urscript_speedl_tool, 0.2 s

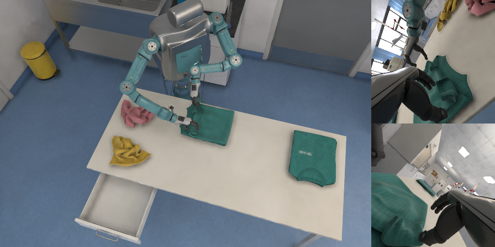R -9 1766 1040, 45 88 -15, 84 -48 -26, 60, tips 15 9 125, 21 84 125, 4 84 125. L 30 1768 1266, 29 95 -8, 22 2 98, 61, tips 15 -9 124, 21 -84 125, 4 -84 125. Base. Camera 2678, -3 85 52, 100 3 0

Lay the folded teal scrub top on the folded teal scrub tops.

speedl(in_tool([-0.003, 0.066, -0.033, 0.43, 0.02, 0.01]), a=5) # right
rq_move(95) # right
set_thumb([0.000, 0.000, 0.000]) # right
set_index([0.000, 0.000, 0.000]) # right
set_middle([0.000, 0.000, 0.000]) # right
speedl(in_tool([-0.081, -0.007, -0.030, -0.02, 0.33, -0.23]), a=5) # left
rq_move(94) # left
set_thumb([0.000, 0.000, 0.000]) # left
set_index([0.000, 0.000, 0.000]) # left
set_middle([0.000, 0.000, 0.000]) # left
set_base([0.000, 0.000, 0.00])
